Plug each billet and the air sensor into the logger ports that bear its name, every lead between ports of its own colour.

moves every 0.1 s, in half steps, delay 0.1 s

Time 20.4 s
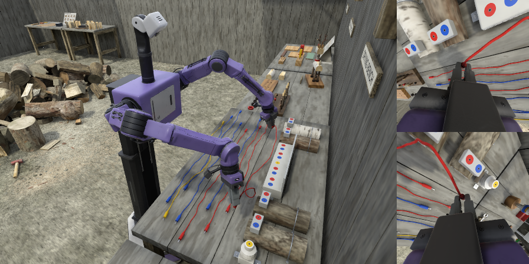C532 R539682417519594470526466410012e452598425 L611690565532594510423532444011e529585562

R546490547520528466500e500502500 L503492454463472485500
R548490547519530464500e503498503 L503492454461470484500
R549490549519530464500e506498504 L503494454461470484500
R549492549519530464500 L506494456461470486500
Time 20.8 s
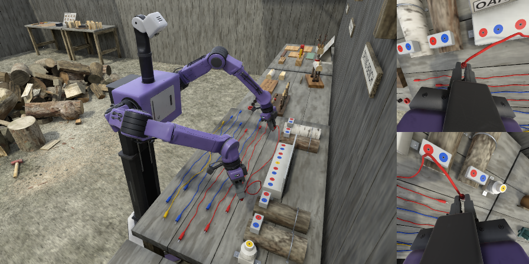C532 R546681425532592476504473404012e452598426 L612689558540592496436525427011e528582566

R551492548520528466500 L507496453461472486500
R550496546520528466500 L510500454461472486500
R553498543520528466500 L511504454463472485500
R555502542518530466500 L514510455464472487500
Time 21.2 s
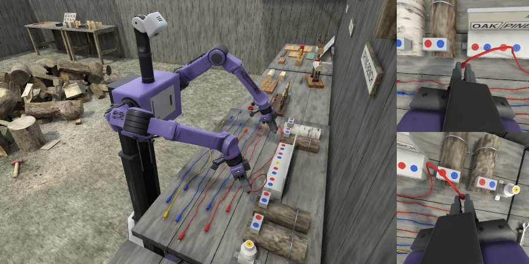C532 R553680431544587479487483402012e455597427 L613689551548587486449514415011e530581571

R559508541518528466500e532510519 L517516456468474488500
R563520535515524471500e541524520 L521524463475480490500
R564532524512516479500 L525532468482486491500
R553538511506510487500 L524534477
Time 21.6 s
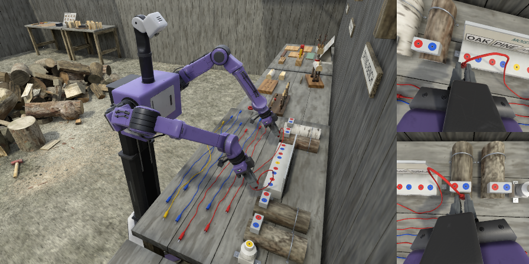C532 R563682438555581480470497405012e461600431 L616692545556580479462502408011e534585576

R538538500 L520530485
R521528495 L512520492
hold
hold
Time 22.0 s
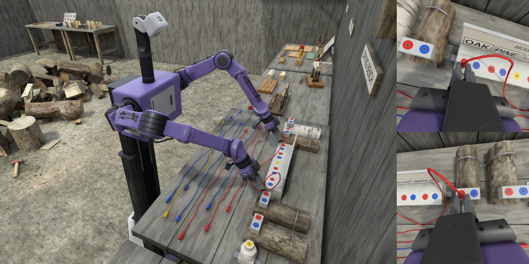C532 R569687438558579480467500405012e465604433 L619696542557579478464500407011e537590576

hold
hold
hold
hold
R510500503 L509500495
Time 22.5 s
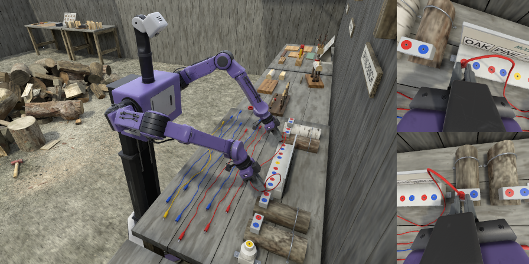C532 R569688438558579480467500405012e465604433 L619697542557579478464500407011e537590576

R518500504 L515500488
R523502505 L518502485501500502500
R518504504 L514506487
R511508502 L507510491
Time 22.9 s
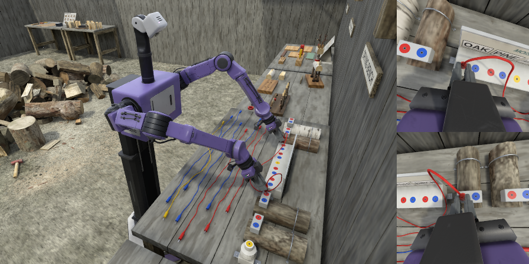C532 R572688439558579480467499405012e467606435 L622697540557579478464500407011e537592573

R504512501 L503512497
R500516500 L500516500
R500518500 L500518500
R500516500 L500516500
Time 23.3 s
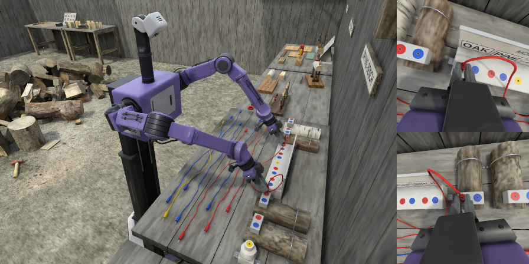C532 R572690439558579480467500405012e468607435 L622699540557579478464500407011e538594572

R500510500501500502500
R500508500
hold
hold
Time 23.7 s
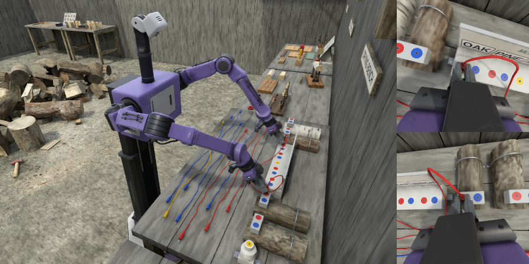C532 R572691439558579480467500405012e468607436 L622700540557579478464500407011e538594573

hold
R500512500 L500512500501500504500
R500518500501500504500 L502518499
R502528499 L502528499502500506500
R502534499502500506500 L501536497502500506500
R502534499
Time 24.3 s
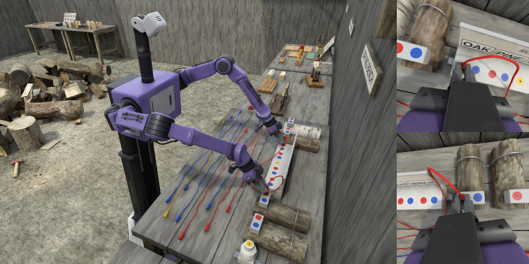C532 R572692439558579480467500406012e469609436 L622701540557579478464500407011e539596572

L502532499
R503526501 L502526499
hold
hold
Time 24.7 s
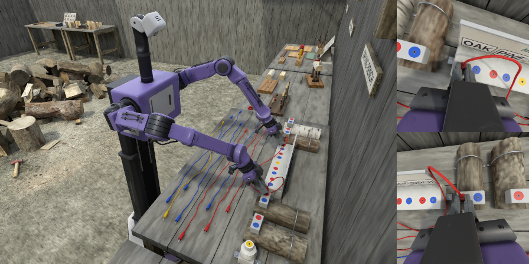C532 R572693439558579480467500406012e470609436 L622702540557579478464500407011e539597571

R503516501501500504500 L502516499501500504500
R501506502503500501500e493500492 L500506500501500502500
R501500502502500499500 L500500500500500500500
R501496502 L500496500
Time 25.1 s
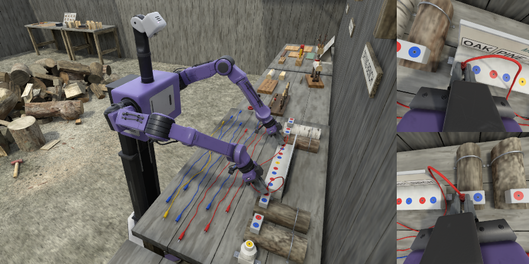C532 R572693439558579480467500406012e469608436 L622702540557579478464500407011e539596572

L500494500
L500494500499502498500
hold
R498494501499498498500
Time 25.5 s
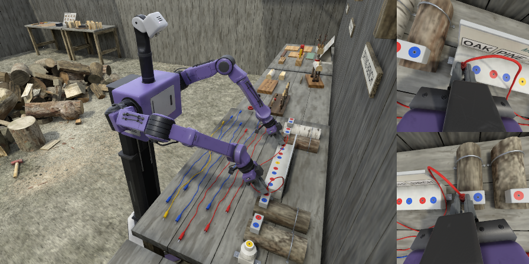C532 R572693439558579480467500406012e468608435 L622702540557579478463500407011e539595573

hold
hold
hold
R499494503499500498511 L498494501499500498511
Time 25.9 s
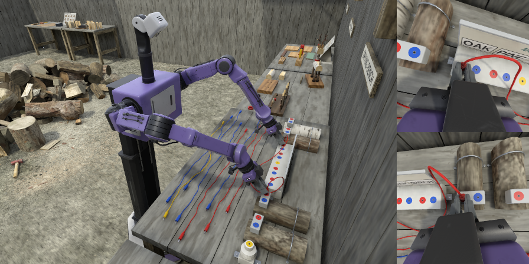C532 R572693439558579480468500405013e468608435 L622702540557579478463500407011e539595573

hold
hold
hold
hold
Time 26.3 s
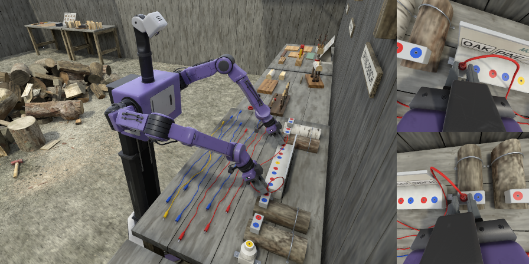C532 R572692439559578480468500405023e468608435 L622700540558579477463500407022e539595573

hold
R500502500 L500502500
hold
hold
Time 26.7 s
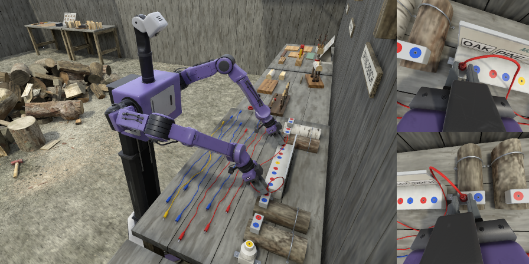C532 R572692439559578480468500405023e468608435 L622701540558579477463500407022e539595573

R489484504 L478470510501500502500
R475468509501500502500 L459442523505504502500
R465456510498496507500 L447422542515512506500
R459452510494490515500 L445424561527520510500
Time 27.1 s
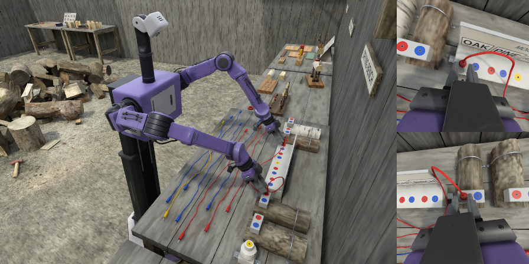C532 R570689440558579480468500405023e466604434 L618694542556580478461502408022e535587575

R461458509490482525500 L460440573534526513500
R464466506486478532500 L477458580539528514503
R465474504485474537500e492484501 L493476583539530516500
R463478504484472539500e496492501 L500486585541530515500
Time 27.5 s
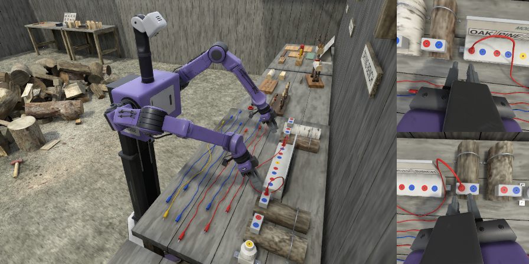C532 R564682441548585480479489403023e464599434 L612686554548587486447516416025e529578572

R459482504485470541500 L504494585541532515500
R456486501485470541503 L506498585541532515500e504514480
R455492499485472541500 L512504583541532515500
R456498496485472541500 L514508582541530515500
